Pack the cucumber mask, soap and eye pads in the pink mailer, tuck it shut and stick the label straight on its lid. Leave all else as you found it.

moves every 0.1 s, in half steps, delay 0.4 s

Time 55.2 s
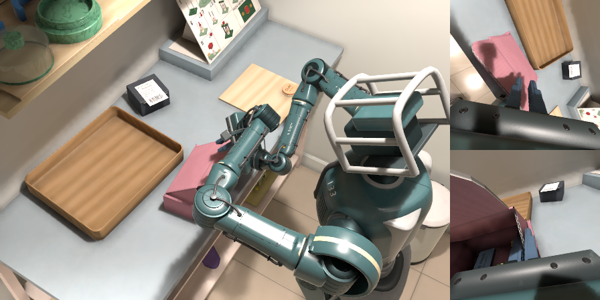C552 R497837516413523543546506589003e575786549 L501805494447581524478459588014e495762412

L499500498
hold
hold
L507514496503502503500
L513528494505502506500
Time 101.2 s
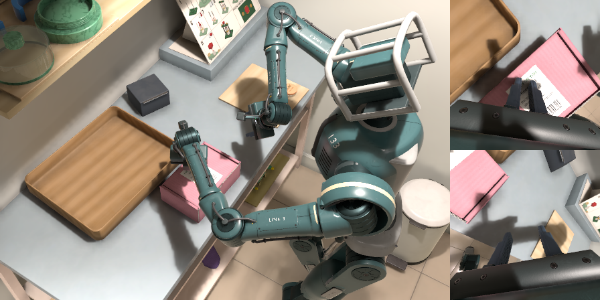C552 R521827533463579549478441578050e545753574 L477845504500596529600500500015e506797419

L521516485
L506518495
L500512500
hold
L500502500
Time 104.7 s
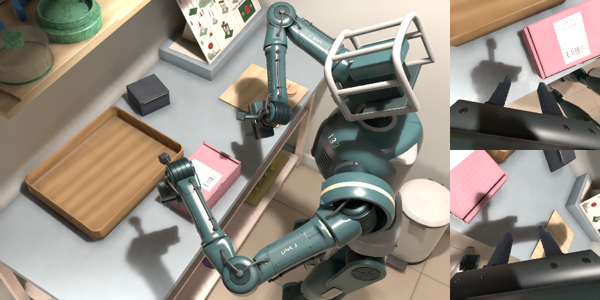C552 R521826533463579549478441578050e545753574 L470826459492597524594500533050e512790382

hold
hold
hold
hold
hold
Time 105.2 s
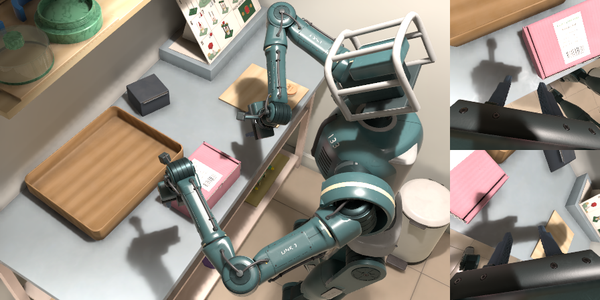C552 R521826533463579549478441578050e545753574 L470826459492597524594500533050e512790382

hold
hold
hold
hold
hold
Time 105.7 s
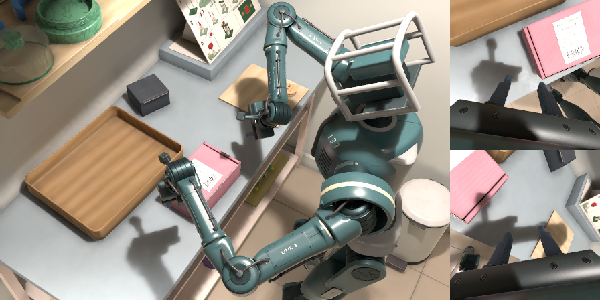C552 R521826533463579549478441578050e545753574 L470826459492597524594500533050e512790382

done
